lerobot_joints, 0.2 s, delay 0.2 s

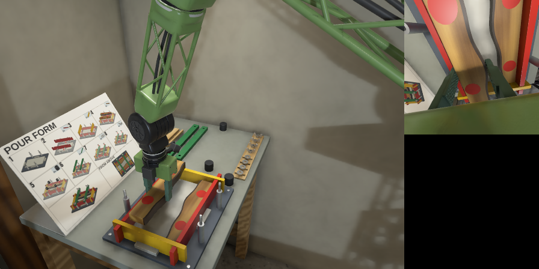R joints -12 57 101 0 22 75, 863 165 87, 0 0 -100, -90 -44 0, 56. Torso joints 862. Base. Camera 308 463 663, 66 -55 -51, -65 -76 0
{"j1.pos": -11.6, "j2.pos": 57.0, "j3.pos": 101.1, "j4.pos": 0.2, "j5.pos": 21.7, "j6.pos": 75.4, "grip.pos": 54, "t1.pos": 861.6, "forward.pos": 0.0, "left.pos": 0.0, "turn_left.pos": 0.0}

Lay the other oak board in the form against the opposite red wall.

{"j1.pos": -11.6, "j2.pos": 58.5, "j3.pos": 100.9, "j4.pos": 0.0, "j5.pos": 20.2, "j6.pos": 75.7, "grip.pos": 44, "t1.pos": 861.6, "forward.pos": 0.1, "left.pos": 0.0, "turn_left.pos": 0.0}
